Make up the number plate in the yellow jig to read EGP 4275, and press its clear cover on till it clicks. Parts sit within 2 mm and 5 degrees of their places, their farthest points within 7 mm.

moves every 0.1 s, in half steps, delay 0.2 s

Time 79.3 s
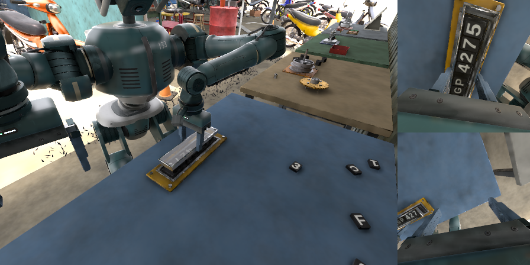C537 R445569305500600500421500439110e376534327 L503608378500600500420500560055e563538420

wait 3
L500510500
L500522500501502499500
L500526500
L501520499
L500514500
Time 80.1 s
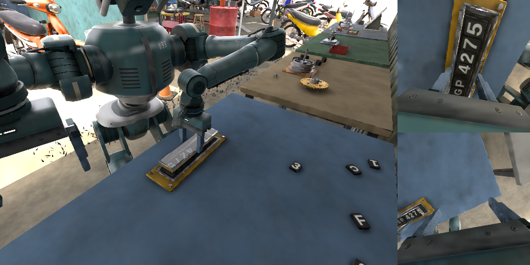C537 R445569305500600500421500439110e376534327 L503610378500600501420500560055e563539419

L500510500
L500510500
L500510500
L500510500
L500514500
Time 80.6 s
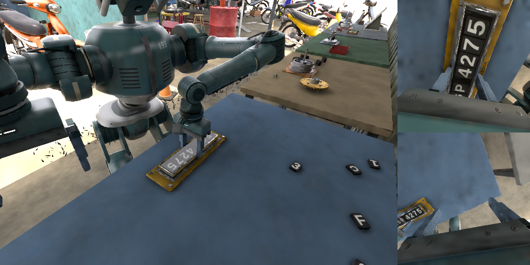C537 R445569305500600500421500439110e376534327 L504614378501600501420500560055e563541418

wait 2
L500508500
L500502500
hold
L500500500
hold
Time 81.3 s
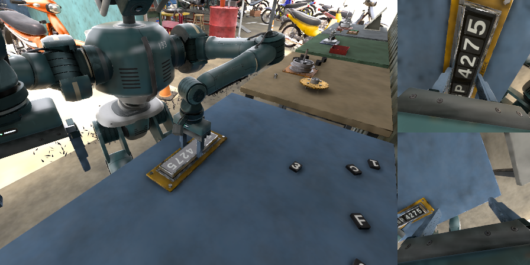C537 R445569305500600500420500439110e376534327 L504614378500600502420499560055e563541418

hold
L500502500500500500521
hold
hold
hold
hold
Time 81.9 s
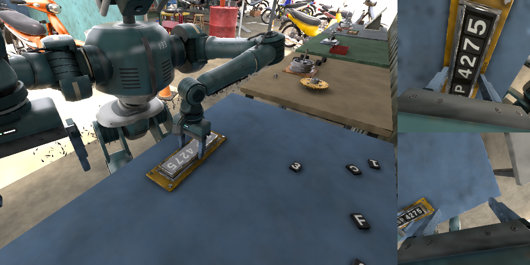C537 R445569305500600500421500439110e376534327 L504614378501600502420499560073e563541418

hold
L500490500
L500476500
L500452503
L500426508
L502412515e501446525
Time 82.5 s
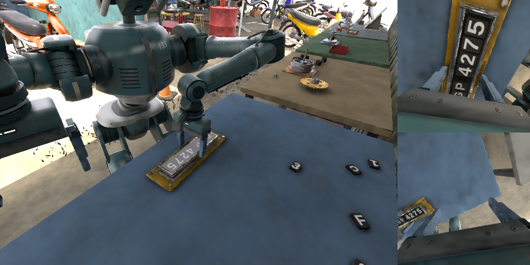C537 R445569305500600500421500439110e376534327 L504611378501600502420500560076e563540419

L501410525
L499412537
L499416548500500500500
L500422554
L500426551
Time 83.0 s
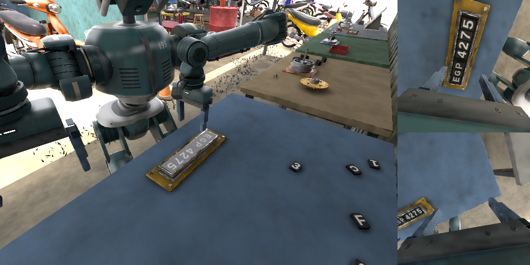C537 R445569305500600500421500439110e376534327 L503588385500600501420500561076e564528426

L499438543
L500454527
L499474516
hold
hold
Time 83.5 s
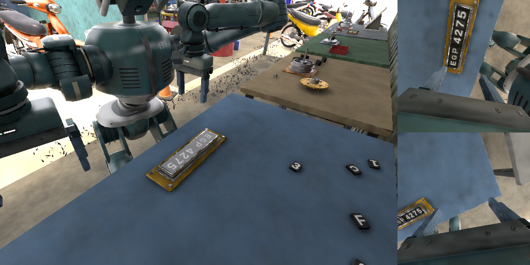C537 R445569305500600500421500439110e376534327 L503572395500600501420500560076e566521436

hold
hold
hold
hold
hold
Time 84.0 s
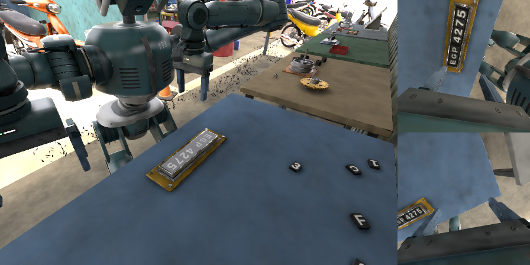C537 R445569305500600500421500439110e376534327 L503572396500600501420500560076e566520436

hold
hold
hold
hold
hold
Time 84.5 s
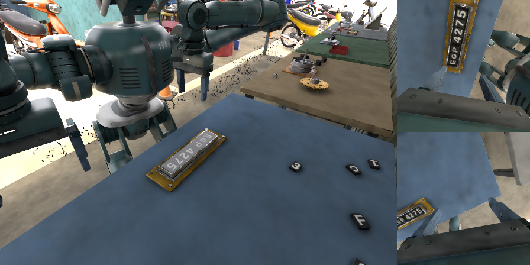C537 R445569305500600500421500439110e376534327 L503572396500600501420500560076e565520436

done
